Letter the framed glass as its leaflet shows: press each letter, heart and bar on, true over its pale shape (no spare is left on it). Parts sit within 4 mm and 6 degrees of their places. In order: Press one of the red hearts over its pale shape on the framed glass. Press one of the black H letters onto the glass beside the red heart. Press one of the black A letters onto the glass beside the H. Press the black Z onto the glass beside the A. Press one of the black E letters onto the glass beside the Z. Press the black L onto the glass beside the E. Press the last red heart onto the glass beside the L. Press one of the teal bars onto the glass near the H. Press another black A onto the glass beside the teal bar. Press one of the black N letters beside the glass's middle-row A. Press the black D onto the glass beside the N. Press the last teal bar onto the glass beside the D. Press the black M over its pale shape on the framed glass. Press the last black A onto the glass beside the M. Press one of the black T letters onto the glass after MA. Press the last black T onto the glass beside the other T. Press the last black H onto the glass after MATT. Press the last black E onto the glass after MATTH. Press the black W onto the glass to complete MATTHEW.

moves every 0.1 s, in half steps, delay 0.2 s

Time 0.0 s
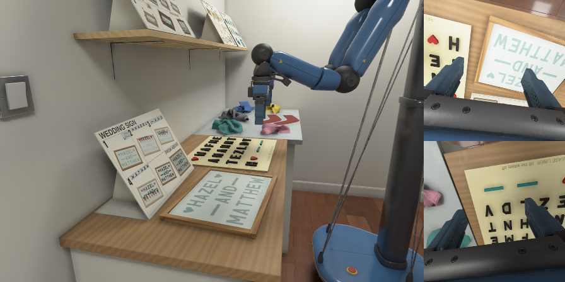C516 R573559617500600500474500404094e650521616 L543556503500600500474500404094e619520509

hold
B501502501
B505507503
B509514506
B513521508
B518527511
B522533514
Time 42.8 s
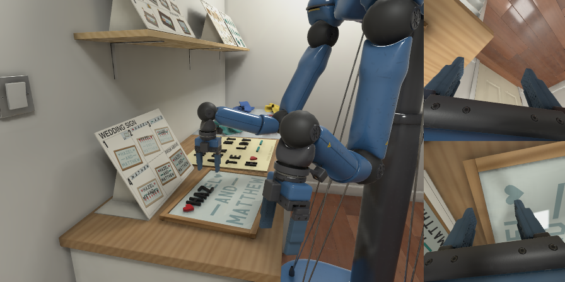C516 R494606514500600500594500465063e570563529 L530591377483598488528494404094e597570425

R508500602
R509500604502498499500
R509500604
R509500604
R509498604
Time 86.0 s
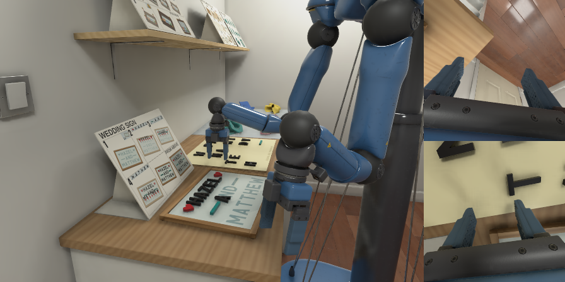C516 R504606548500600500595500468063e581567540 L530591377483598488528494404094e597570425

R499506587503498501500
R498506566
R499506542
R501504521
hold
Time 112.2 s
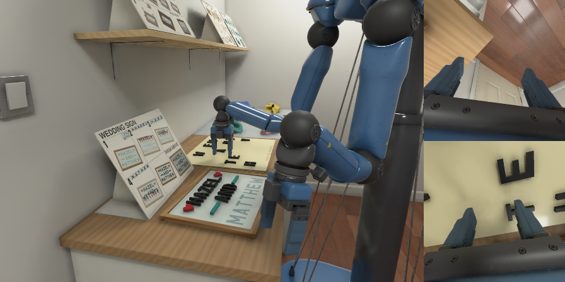C516 R509606560500600499594500466063e586568542 L530591377483598488528494404094e597570425

R484500604502498499500
R485500602
R483498602503498501500
R483498602
R485500602
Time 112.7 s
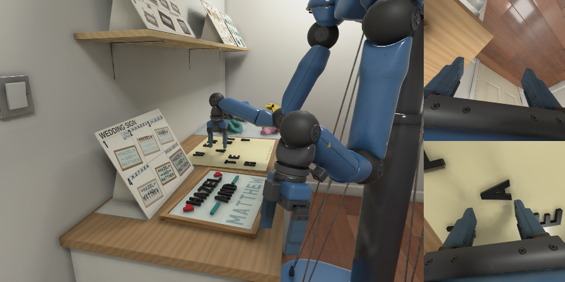C516 R505606588500600499594499467063e576564553 L530591377483598488528494404094e597570425

R485500602500498500500
R483498602
R485500595
R486504587
R490506564
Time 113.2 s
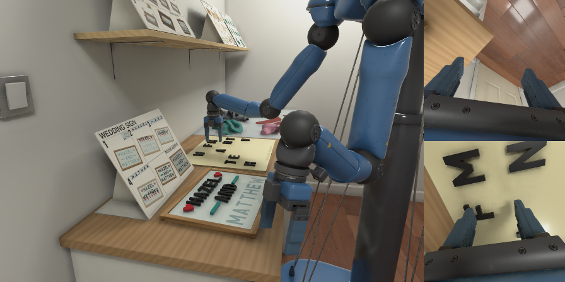C516 R501606617500600499595499468063e566555568 L530591377483598488528494404094e597570425

R493506542503498501500
R496504520
hold
hold
hold
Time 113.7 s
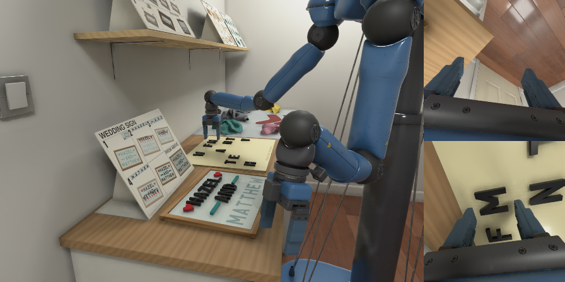C516 R499608629500600500595500469063e560547578 L530591377483598488528494404094e597570425

hold
hold
R499500498
hold
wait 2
R498510501
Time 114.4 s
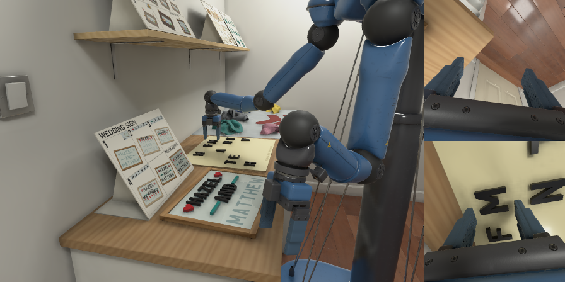C516 R499608629500600500595500469063e560547578 L530591377483598488528494404094e597570425

R497520503
R497520503
R498512501500500500476
R500506500
R500502500
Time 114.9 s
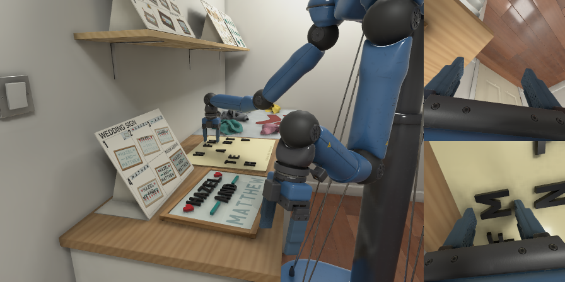C516 R498612630500600500595500469063e559546578 L530591377483598488528494404094e597570425

hold
hold
R500500500
hold
hold
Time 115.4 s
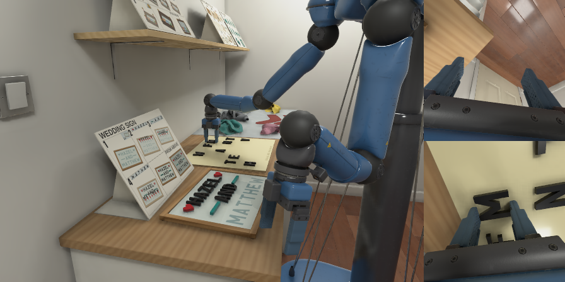C516 R498612630500600500595500469049e559546578 L530591377483598488528494404094e597570425

hold
R501486496
R502474487
R503472472
R504476454
R503486427
R507496405499502498500
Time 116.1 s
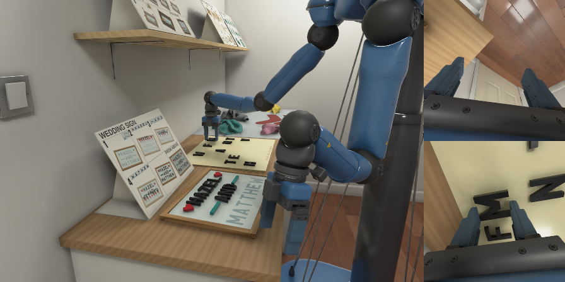C516 R499608626500600500595500469049e561549576 L530591377483598488528494404094e597570425

R507500394
R507500393
R509500392
R509502392
R509502392498502501500
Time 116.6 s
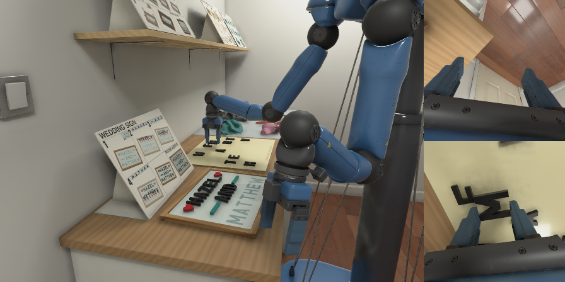C516 R500606601500600501595500468049e568559561 L530591377483598488528494404094e597570425

R508500390
R506500391
R507500393
R507500393499502498500
R507500393
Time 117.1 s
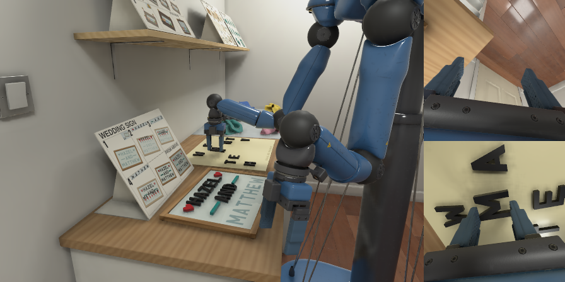C516 R502606571500600500595500468049e577565548 L530591377483598488528493404094e597570425

R509500392
R508500390498500501500
R506500391
R507502393498502501500
R507500393
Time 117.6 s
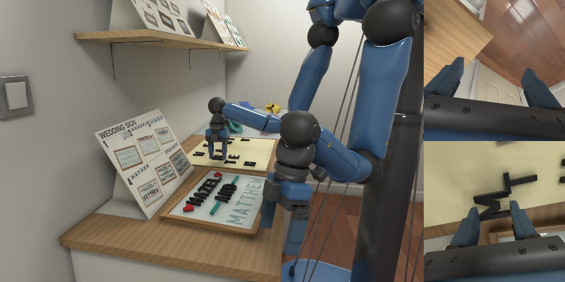C516 R505606541500600501594500467049e582567539 L530591377483598488528493404094e597570425

R507500393
R507500393
R506500391
R506500391499502498500
R507498393
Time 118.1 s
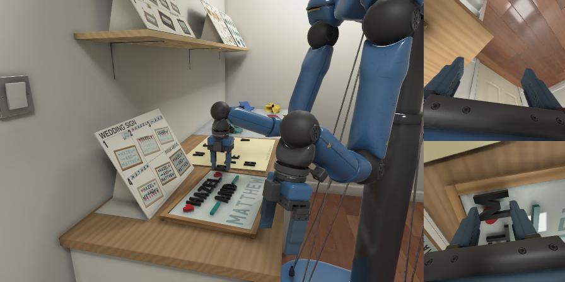C516 R507606511500600500594500466049e581567531 L530591377483598488528493404094e597570425

R507498393
R506500391498500501500
R506500391
R507498393498502501500
R507498393
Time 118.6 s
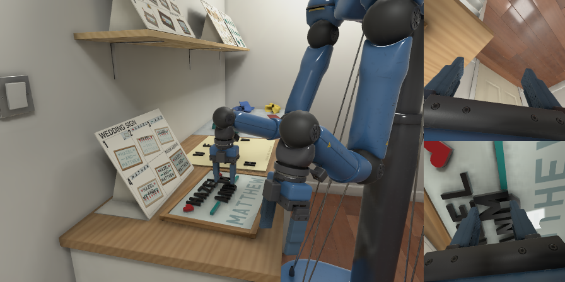C516 R509606481501600501594500465049e576563520 L530591377483598488528493404094e597570425

R507498393
R507498393
R507500393
R507502399498502501500
R506504410
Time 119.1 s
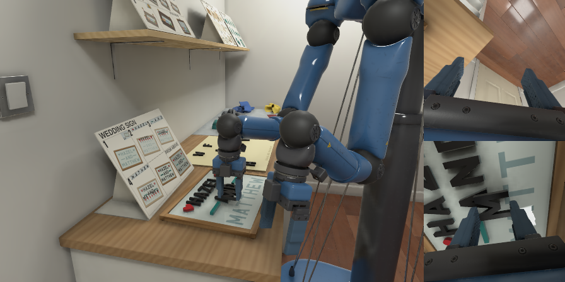C516 R511606451501600501593500464049e569555504 L530591377483598488528493404094e597570425

R505506431
R502506455
R500504481
R501500496
hold
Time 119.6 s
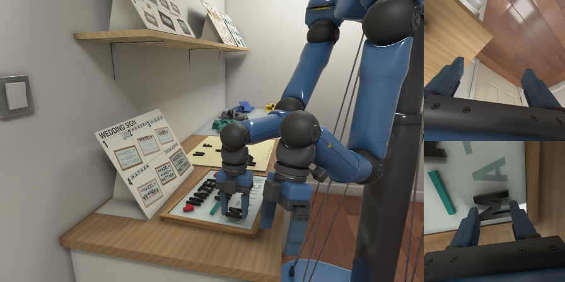C516 R512608429501600500593500463049e564543489 L530591377483598488528494404094e597570425

hold
R500508500
R501516502
R501518502
R500514500
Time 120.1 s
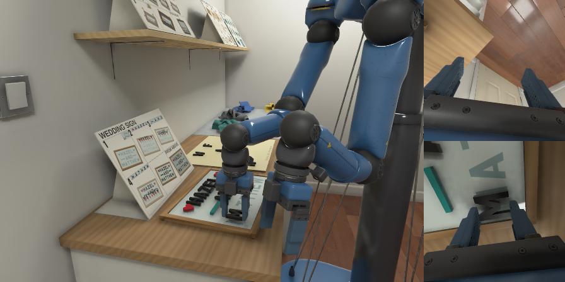C516 R512609428501600500593499463049e564543489 L530591377483598488528494404094e597570425

R500508500
hold
R500504500
R500500500500500500514
hold
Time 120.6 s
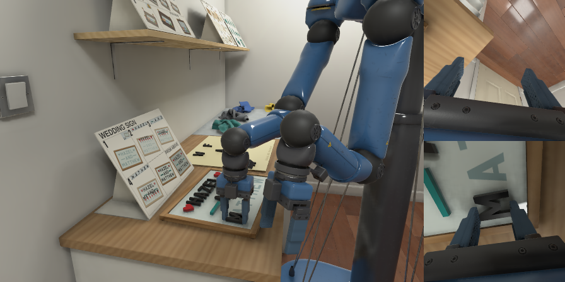C516 R513611428500600500593500463049e564543488 L530591377483598488528494404094e597570425

hold
R500498500
R500498500
hold
hold
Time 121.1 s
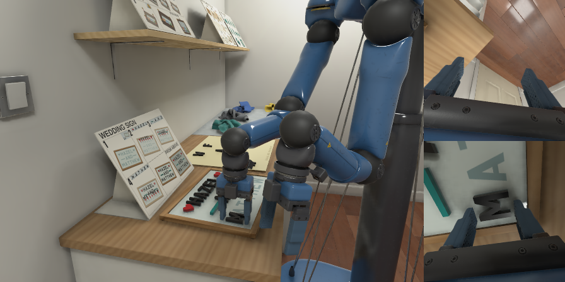C516 R513611428500600500593500463063e564543489 L530591377483598488528494404094e597570425

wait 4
R503500501
hold
hold
R500498500
R500496500
R499486503
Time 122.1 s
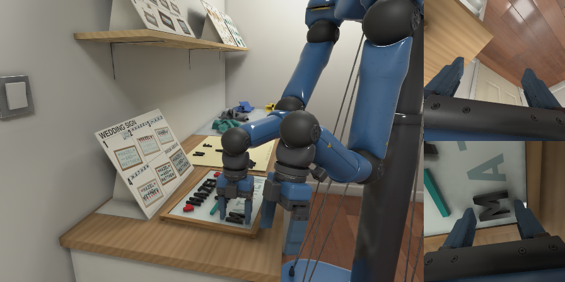C516 R513611428500600500593500463063e565543489 L530591377483598488528494404094e597570425

R500478506
R502478525
R500484544
R498492570502498499500
R497498594
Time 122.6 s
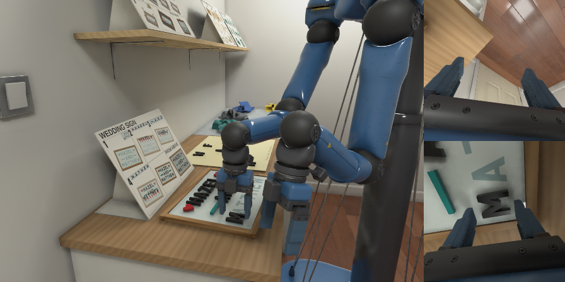C516 R513607431500600500593500463063e566546491 L530591377483598488528494404094e597570425

R498500604
R497500606500498500500
R497502606
R498502608
R498500608
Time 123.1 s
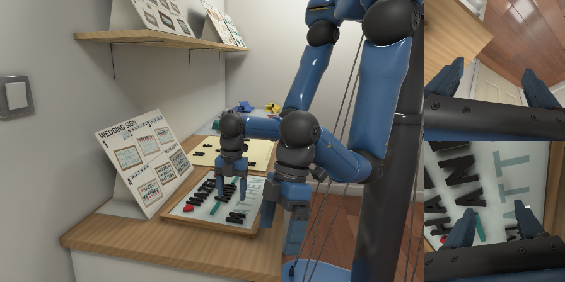C516 R512606455500600500593500465063e572558508 L530591377483598488528494404094e597570425

R497500606502498499500
R497502606
R497502606
R497500606
R497500606500498500500
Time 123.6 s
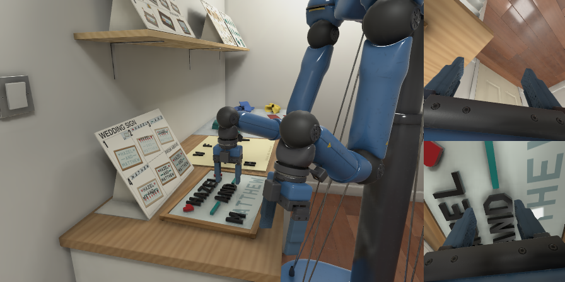C516 R511606485500600500594500466063e579565523 L530591377483598488528494404094e597570425

R499500606
R499500606
R497500606503498501500
R495500607
R495500607
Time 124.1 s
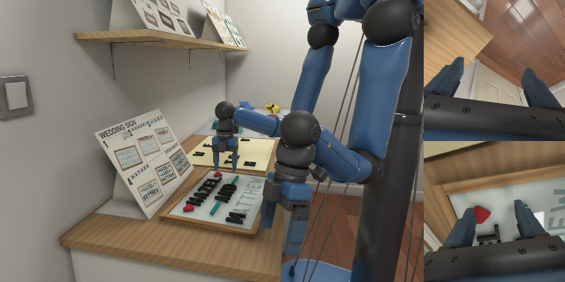C516 R511606515500600499594499467063e585568533 L530591377483598488528494404094e597570425

R497500606502500499500
R498500608502498499500
R498500608
R497500606
R495500607
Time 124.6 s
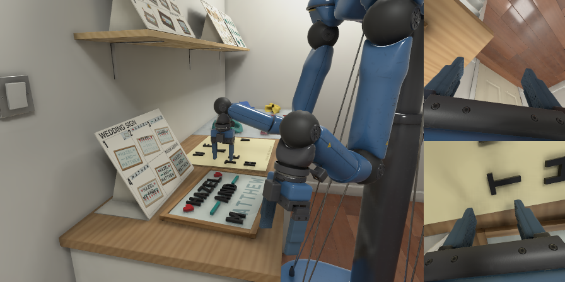C516 R510606544500600499595500468063e587569540 L530591377483598488528494404094e597570425

R495500607502498499500
R495500605
R495502601
R496506590
R497506568
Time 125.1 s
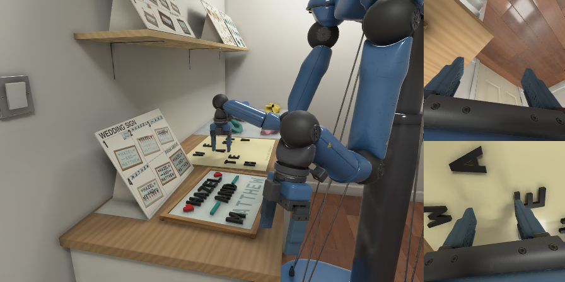C516 R509606574500600500595499469063e582567547 L530591377483598488528494404094e597570425

R498506545503498501500
R501504521
hold
hold
hold
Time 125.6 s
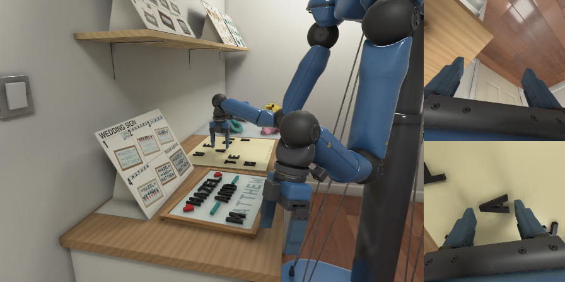C516 R509608590500600500595500470063e578565553 L530591377483598488528494404094e597570425

hold
R498512501
R498522501498502501500
R498520501
R500514500500500500476
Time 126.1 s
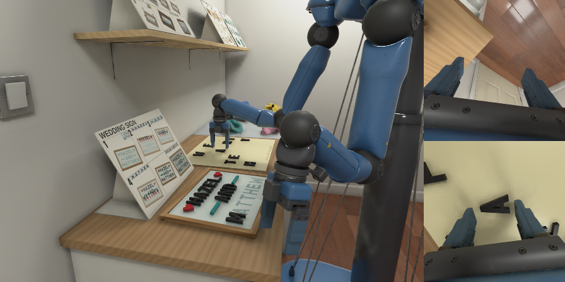C516 R508609590500600501595500470063e578565553 L530591377483598488528494404094e597570425

R500508500
hold
hold
hold
hold
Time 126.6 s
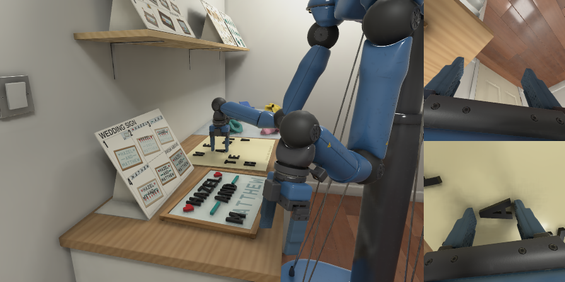C516 R508612590500600500595500470063e578565553 L530591377483598488528494404094e597570425

hold
hold
R501486496
R502474487
R503472472
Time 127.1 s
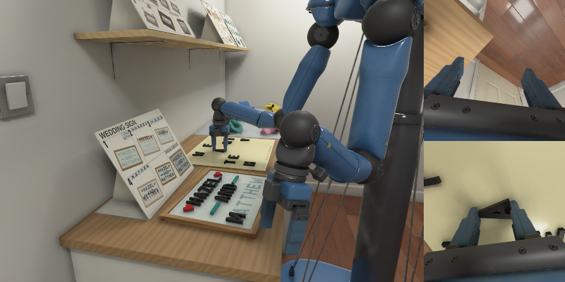C516 R508612590500600500595500470049e578565553 L530591377483598488528494404094e597570425

R504476454
R505484431
R506494410500502500500
R507500399
R506500397
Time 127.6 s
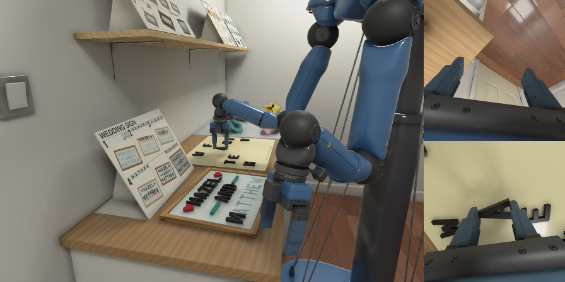C516 R509606577500600500595500469049e581566549 L530591377483598488528493404094e597570425

R506500397497502499500
R508500396
R506500397
R505500395
R507500394498502501500
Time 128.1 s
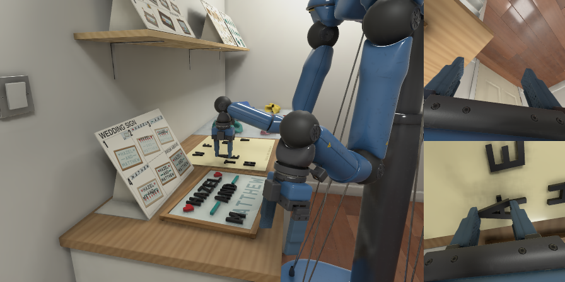C516 R511606548500600501595500468049e587569541 L530591377483598488528493404094e597570425

R507500394
R505500395
R505500395
R505500395498502501500
R505500395
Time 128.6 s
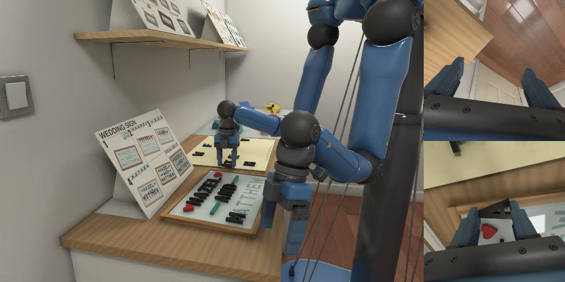C516 R513606519500600500594500467049e589569535 L530591377483598488528494404094e597570425

R505500395
R504498396498502501500
R505498395
R505500395
R505500395499502498500
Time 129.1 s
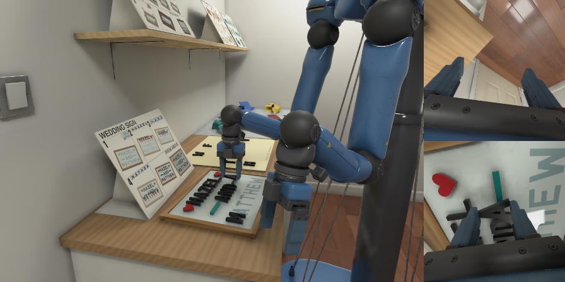C516 R515606490499600500594501465049e584567527 L530591377483598488528494404094e597570425

R505498395
R505498395
R505500395498500501500
R505502401498502501500
R505504412
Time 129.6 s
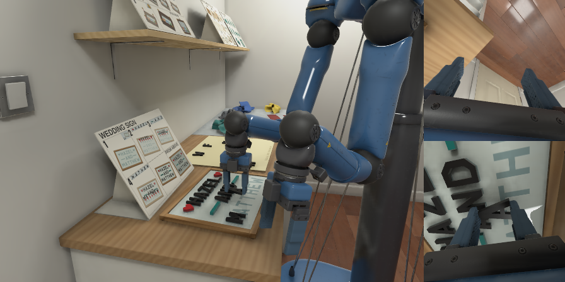C516 R517606461500600501593500464049e577562513 L530591377483598488528493404094e597570425

R503506434
R501508458
R500504481
R501500496
hold
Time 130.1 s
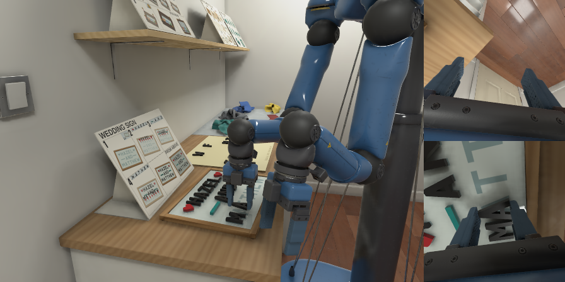C516 R518608442500600500593500463049e572555501 L530591377483598488528494404094e597570425

R500500500
R500500500
R500508500
R503518501
R503518501
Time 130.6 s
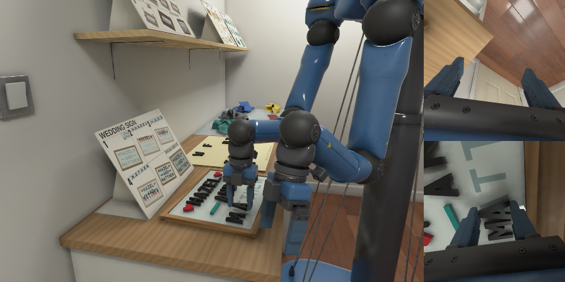C516 R518608442500600500593500463049e572555501 L530591377483598488528494404094e597570425

R500514500
R500508500
hold
R500504500
R500500500500500500514
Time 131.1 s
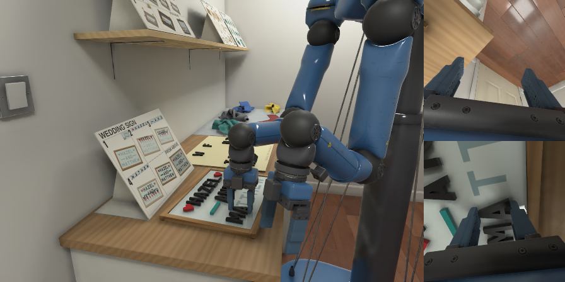C516 R518611442500600500593500463049e572555501 L530591377483598488528494404094e597570425

hold
hold
hold
R500498500
hold
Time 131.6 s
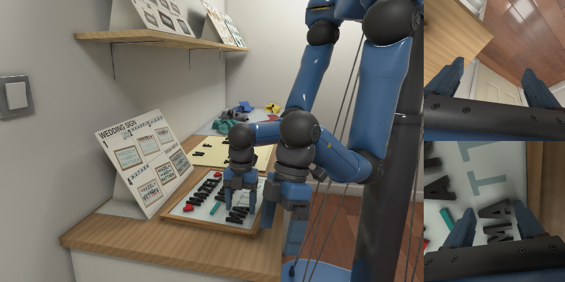C516 R518611442500600500593500463063e572555501 L530591377483598488528494404094e597570425

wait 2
R501486502
R501476508
R500476525
R500482546
R501490573
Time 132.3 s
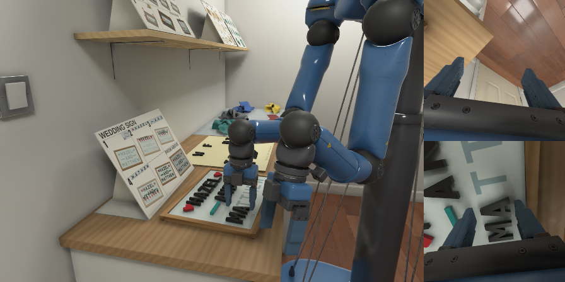C516 R518608443500600500593500463063e573555501 L530591377483598488528494404094e597570425

R500498595500498500500
R499502606
R500500609500498500500
R503500611502498499500
R501502611502498499500
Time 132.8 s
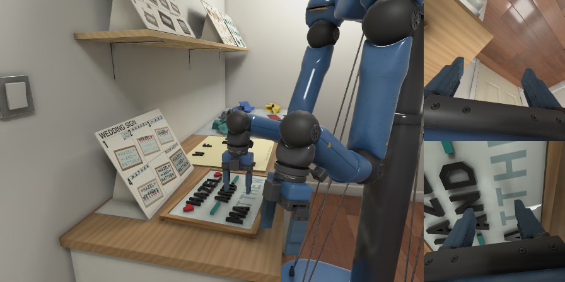C516 R518606467500600499593500464063e578563514 L530591377483598488528494404094e597570425

R500502609
R500500609502498499500
R501500611
R499500612503498501500
R499500612
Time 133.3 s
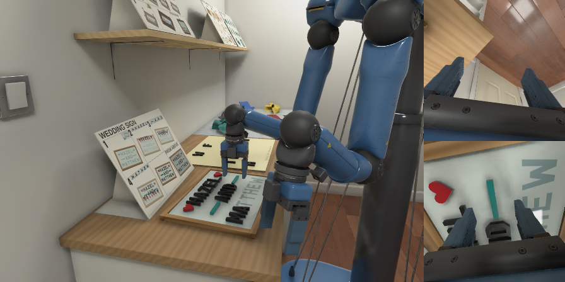C516 R518606497500600499594500466063e587568529 L530591377483598488528494404094e597570425

R501500611500498500500
R500500609
R500502609502498499500
R498504604
R500506595503498501500
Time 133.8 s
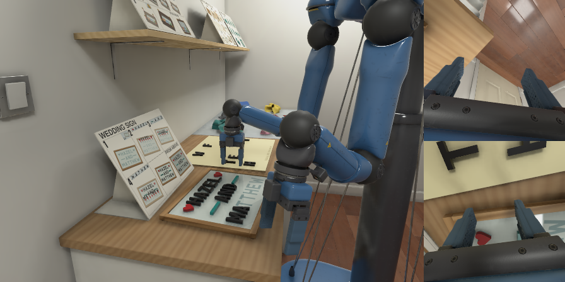C516 R518606528500600499595500468063e594570537 L530591377483598488528494404094e597570425

R500508571
R499508547502498499500
R499506523
hold
hold
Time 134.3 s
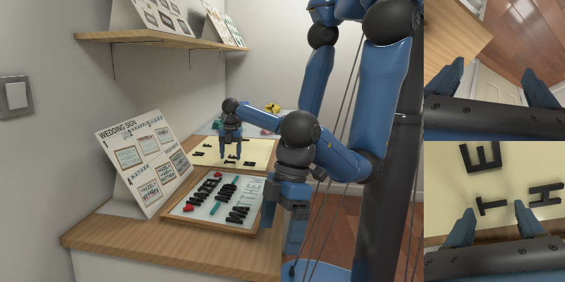C516 R518608548500600499595500470063e595570540 L530591377483598488528494404094e597570425

hold
hold
R496510501
R496522501
R498520501
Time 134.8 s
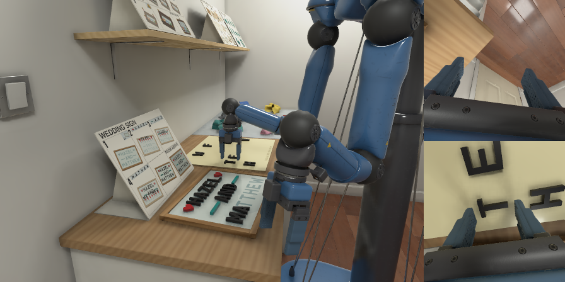C516 R518608548500600500595500470063e595570540 L530591377483598488528494404094e597570425

R498512501500500500476
R500506500
hold
R500502500
hold
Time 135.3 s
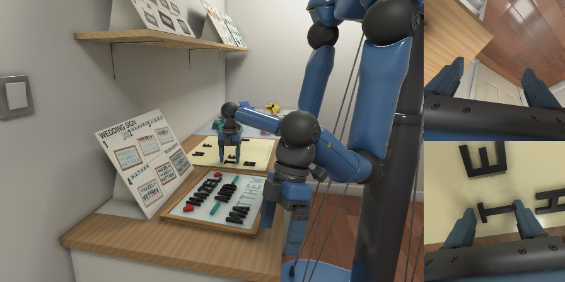C516 R518612548500600500595500470055e595570540 L530591377483598488528494404094e597570425

R500500500
hold
hold
hold
R501488496
R500476487
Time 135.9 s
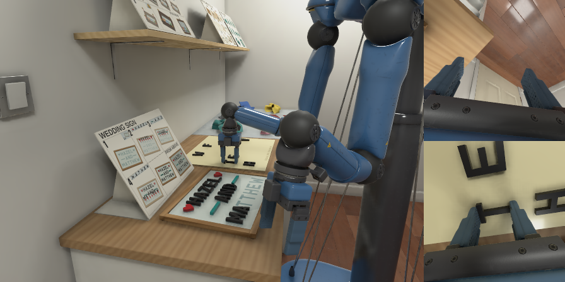C516 R518612548500600500595500470049e595570540 L530591377483598488528494404094e597570425

R501470472500502500500
R503474453
R503486425
R504496404500502500500
R505500393
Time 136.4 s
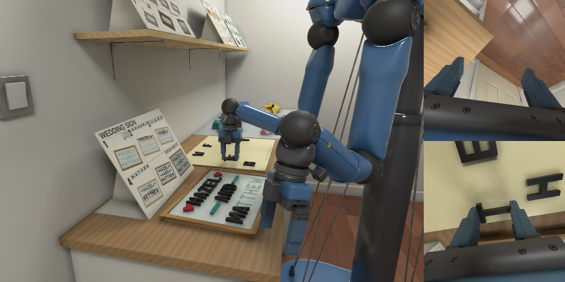C516 R518607542500600500595500469049e595570539 L530591377483598488528494404094e597570425

R505500389500502500500
R505500389
R504500389497502499500
R504500389497504499500
R505498389
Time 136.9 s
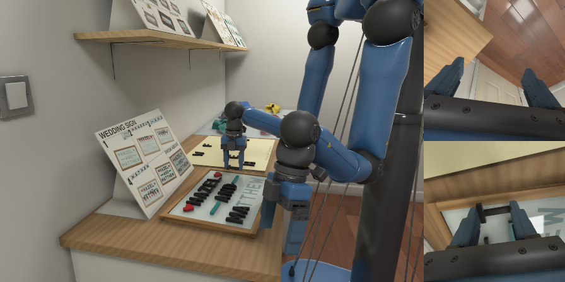C516 R519606513500600501595501467049e593570534 L530591377483598488528493404094e597570425

R505498389498502501500
R503500387498502501500
R503500387498502501500
R504498389498502501500
R504502396498502501500
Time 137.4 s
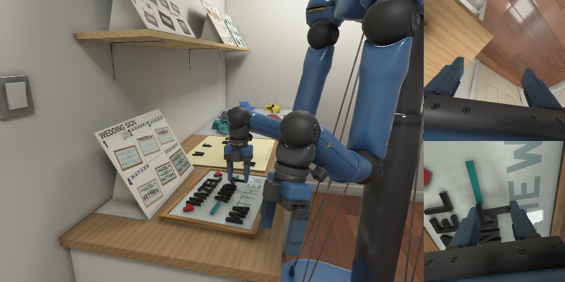C516 R521606482500600501594500465049e586567524 L530591377483598488528493404094e597570425

R504506404
R503506427498502501500
R501506453
R499504479
hold
